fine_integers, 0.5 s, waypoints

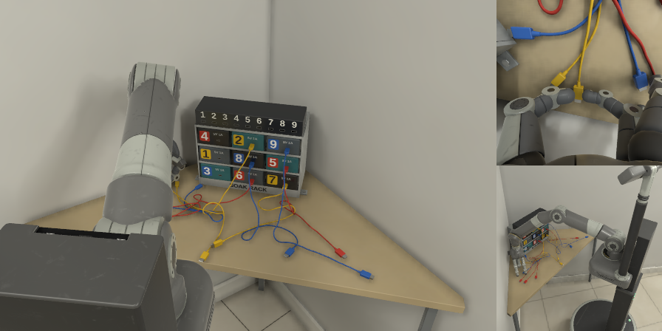R 741 179 7, 2 5 -100, -81 59 1, 11, tips 0 -19 157, 30 118 162, 0 15 159, -30 117 163. Base. Camera -419 -239 955, 80 10 -59, 12 -99 -1
74122,17886,718,-14054,27635,510,1059,0,-1917,15673,3034,11837,16181,0,1472,15861,-3034,11734,16346,0,0,0

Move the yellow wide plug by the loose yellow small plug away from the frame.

74153,17890,2372,-14057,27611,468,0,0,-1406,15522,3034,10356,17184,0,833,15664,-3034,10842,16989,11,0,1
